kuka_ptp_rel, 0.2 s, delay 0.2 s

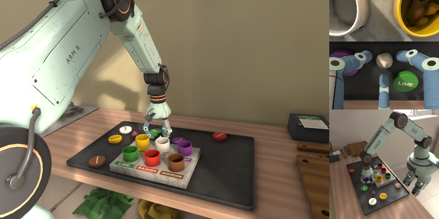R joints -2 41 87 -1 44 -57, 550 22 874, 0 0 -100, 50 87 0, 48, tips 0 -32 147, 28 16 146, -28 16 147. Torso joints 278. Base. Camera -128 -295 1267, 86 37 -35, 38 -92 -5

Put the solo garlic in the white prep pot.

PTP_REL {A1 0.00, A2 0.12, A3 0.01, A4 0.00, A5 -0.13, A6 0.01}
GRIP(48.8)
